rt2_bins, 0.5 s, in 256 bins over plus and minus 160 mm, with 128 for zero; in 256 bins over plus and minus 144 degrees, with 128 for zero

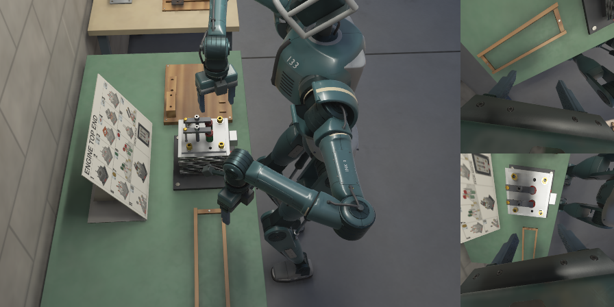R 342 104 330, 1 0 -100, -95 -33 -1, 80. L 300 396 212, 0 -1 -100, -66 -75 1, 82. Base. Camera 367 1119 1382, -4 -62 -79, -100 6 1

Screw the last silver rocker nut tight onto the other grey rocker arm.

1 128 128 128 128 128 128 70 128 128 128 128 128 128 65 128 128 128
